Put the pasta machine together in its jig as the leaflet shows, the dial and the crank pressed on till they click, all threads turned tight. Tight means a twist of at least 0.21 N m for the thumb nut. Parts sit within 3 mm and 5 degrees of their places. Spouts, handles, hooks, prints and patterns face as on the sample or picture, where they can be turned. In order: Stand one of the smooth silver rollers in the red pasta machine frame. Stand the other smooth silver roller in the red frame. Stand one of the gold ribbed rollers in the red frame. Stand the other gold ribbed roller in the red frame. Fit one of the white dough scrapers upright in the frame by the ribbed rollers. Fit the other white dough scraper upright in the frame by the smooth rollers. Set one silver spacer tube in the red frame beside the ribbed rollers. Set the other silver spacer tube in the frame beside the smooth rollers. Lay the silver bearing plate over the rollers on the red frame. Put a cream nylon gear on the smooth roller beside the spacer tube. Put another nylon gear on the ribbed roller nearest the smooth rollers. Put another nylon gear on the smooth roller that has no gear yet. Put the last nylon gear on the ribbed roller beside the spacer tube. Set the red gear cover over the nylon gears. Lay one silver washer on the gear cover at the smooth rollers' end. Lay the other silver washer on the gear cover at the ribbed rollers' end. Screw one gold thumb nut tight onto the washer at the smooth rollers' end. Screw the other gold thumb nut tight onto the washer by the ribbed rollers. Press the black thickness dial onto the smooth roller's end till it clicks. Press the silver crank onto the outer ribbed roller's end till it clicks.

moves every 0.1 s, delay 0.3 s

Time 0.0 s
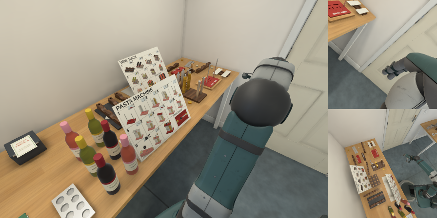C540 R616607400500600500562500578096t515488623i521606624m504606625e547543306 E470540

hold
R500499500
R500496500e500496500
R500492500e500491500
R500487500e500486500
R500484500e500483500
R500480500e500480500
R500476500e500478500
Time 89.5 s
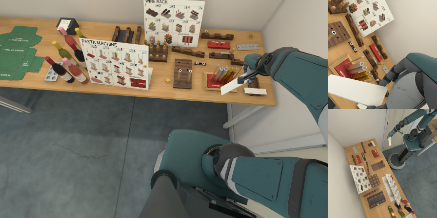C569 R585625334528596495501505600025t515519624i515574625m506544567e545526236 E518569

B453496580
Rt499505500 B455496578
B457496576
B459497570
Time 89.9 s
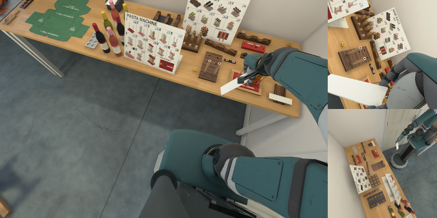C569 R585625334528596495501505600025t515519624i515574625m506544567e545526236 E518569

B462497565
B465497560
B468497556
R500500500 B471498548
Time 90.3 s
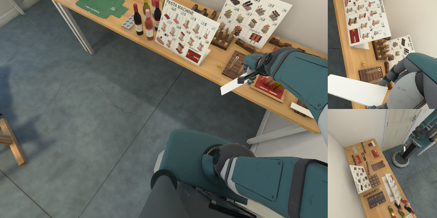C569 R586625334528596495501505600025t514519625i515574625m506544567e545526237 E518569

B475498540
R501500500 B479498533
B484499528
B488499521
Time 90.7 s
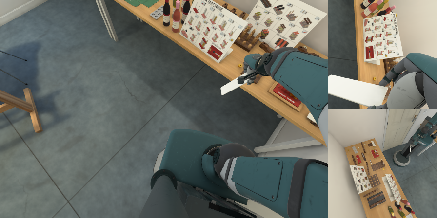C569 R585625334528596495501505600025t514519625i515574625m506544567e545526238 E518569

B492499514
R501500501 B496499508
B501499503
B508499500
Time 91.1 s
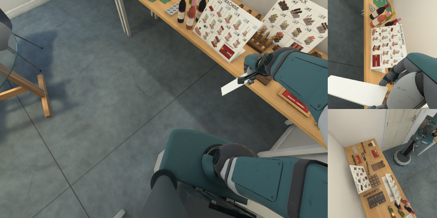C569 R586625334528596495501505600025t514519625i515574625m506544567e546526238 E518569

B515499498
B522499497
Rt502505499 B529499497
B536499496
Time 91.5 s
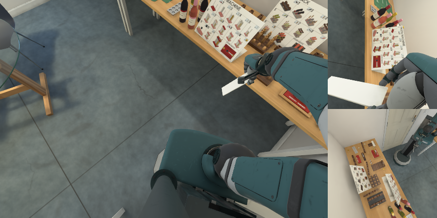C569 R586625334528596495501505600025t514519625i515574625m506544567e546526240 E518569

B542499494
B548500491
B553500489
B559500486
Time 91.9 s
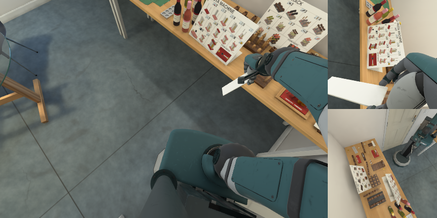C569 R586625334528596495501505600025t515519624i515574625m506544567e547526241 E518569

B563500482
B567500480
Rt499505499 B570500478
B573499476
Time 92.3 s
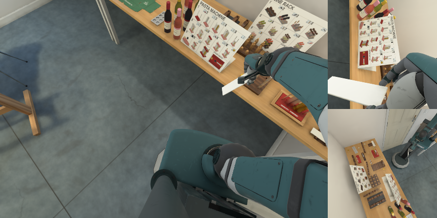C569 R586625334528596495501505600025t516519624i515574625m506544567e547526242 E518569

R501500500 B574499474
B575499473
B576499474
B577499472
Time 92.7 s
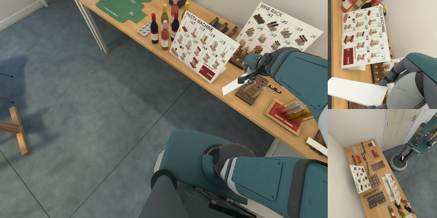C569 R586625334528596495501505600025t515519624i515574625m506544567e547526242 E518569

B576499472
B574499472
B571499472
B569499473
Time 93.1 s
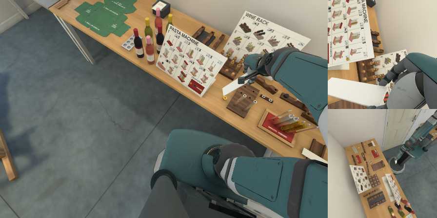C569 R586625334528596494501505600025t514519624i515574625m506544567e547526242 E518569

B565499475
B561499477
B557499478
B552499480
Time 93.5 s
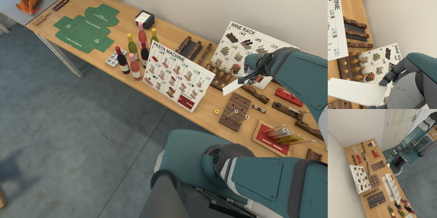C569 R586625334528596494501505600025t514519624i515574625m506544567e547526242 E518569

B546499483
B539500486
B533500489
B526500490
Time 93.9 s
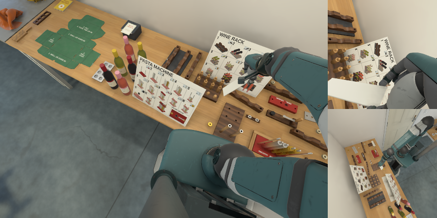C569 R586625334528596494501505600025t514519624i515574625m506544567e546526240 E518569

B519500491
B512500494
hold
B501500497
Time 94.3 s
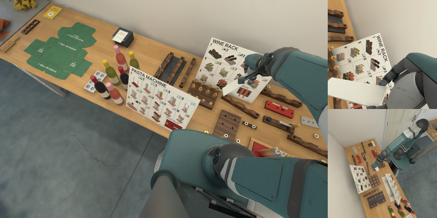C569 R586625334528596494501505600025t514519624i515574625m506544567e546526239 E518569

B500500495
hold
R500500501
hold
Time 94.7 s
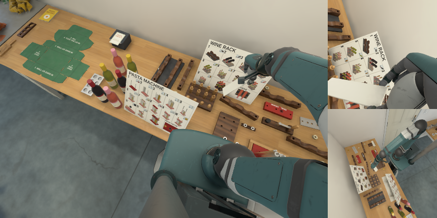C569 R586625334528596494501505600025t514519624i515574625m506544567e546526239 E518569

Rt501505500
R500500500
hold
hold
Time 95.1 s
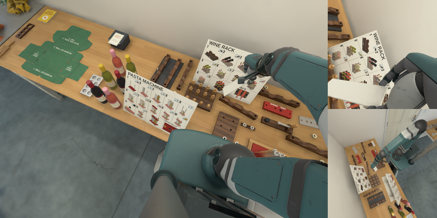C569 R586625334528596495501505600025t514519624i515574625m506544567e546526239 E518569

hold
hold
E489498
E467494
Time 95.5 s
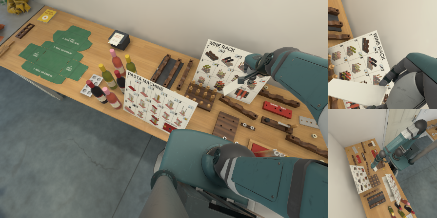C569 R586625334528596495501505600025t515519624i515574625m506544567e546526239 E518569

E436489
E404484
E375479
E353475
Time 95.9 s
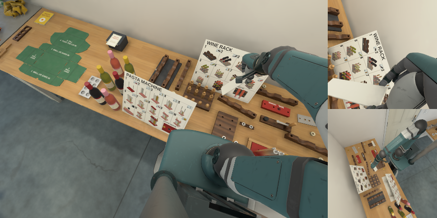C568 R579625339528596496495505600025t515519624i515574625m506544567e545526241 E514568

E340473
E337472
E343474
E359476
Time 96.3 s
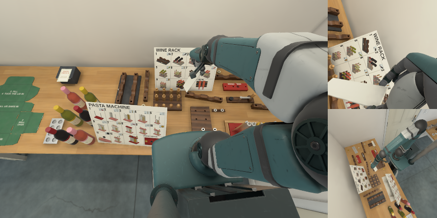C563 R518627363526596511447505584025t515519624i515574625m506544567e537527261 E485563

E384480
E416486
E450492
hold
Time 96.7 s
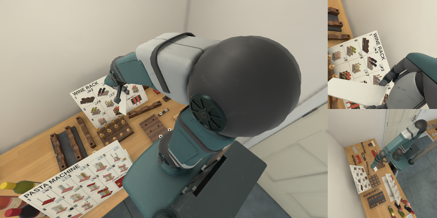C557 R437628346515596524407505535025t515519624i515574625m506544567e513529276 E448557

hold
hold
hold
hold
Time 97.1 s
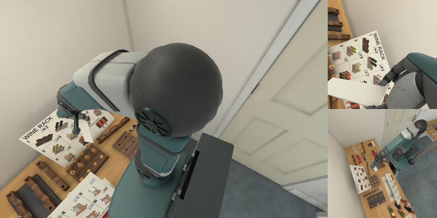C555 R413629328509596527401505513025t515519624i515574625m506544567e503530277 E435555

hold
R502495503500500499500
R504491506500499496500t501504500i501496500
R509499513501498492500i501497500m500500501
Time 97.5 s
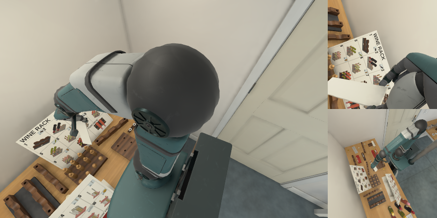C555 R413629328509596527401505513025t515519624i515574625m506544567e503530277 E435555

R514511520501497489500t500503500
R518520527500496485500m500500502
R522524532498495483500
R524526535497494482500
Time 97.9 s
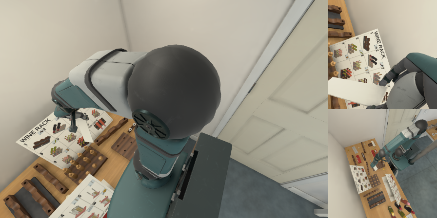C555 R416628331515595528401513511026t515519625i515574626m506544568e500529278 E435555

R526526536495494482500t500502499m500500501
R527526536494493483500i500497499
R527527537493492484500m500500501
R528527536491492485500i500498500
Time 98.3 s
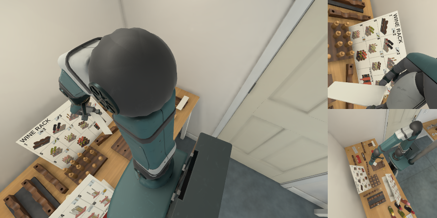C555 R425638344535590527407536503026t515518625i516574626m506544569e487529288 E435555

R529527536489492487500
R529527535488491488500
R530527533487491490500
R530526532486491492500
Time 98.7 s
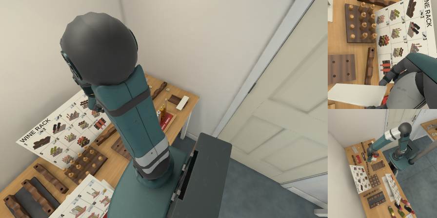C555 R437649357552583521417555488026t515518624i515574625m506544570e475533304 E435555

R529526530485491493500
R528526529484491495500
R527526528484491496500
R527525526484492498500
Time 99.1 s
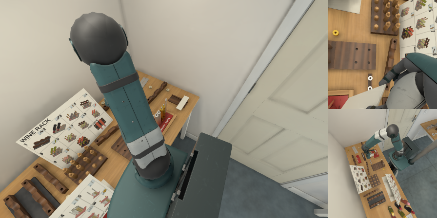C555 R450660371561578513429561466026t515518624i515574626m506544570e469542324 E435555

R527525525483492500500
R527524525483492501500
R527524524483492503500
R527524523484493504500
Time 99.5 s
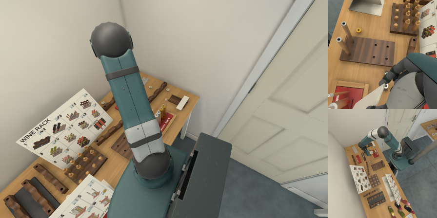C555 R462670382563577502437553444026t515518624i515574626m506544570e469557343 E435555

R526524523484494505500
R525522523484494506500
R523521521485494507500
R518517516489496506500
